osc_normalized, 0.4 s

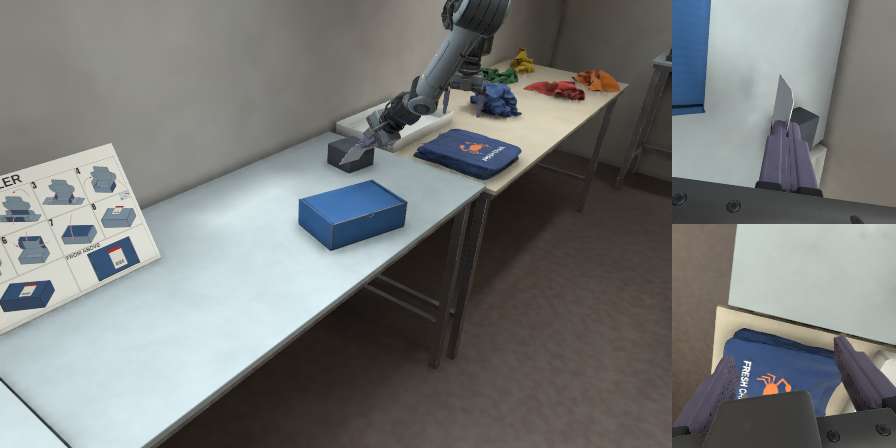R 22 13 232, 0 0 -100, 100 -3 0, 94. L 287 276 192, 53 -46 -71, 54 -46 71, 0. Base. Camera 102 1801 818, 14 -85 -51, -98 -20 5

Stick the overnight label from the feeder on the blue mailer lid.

[0.000, 0.000, 0.000, 0.000, 0.000, 0.000, -1.00, -0.034, 0.668, -0.007, -0.002, 0.001, -0.062, 1.00, 0.000, 0.000, 0.000]
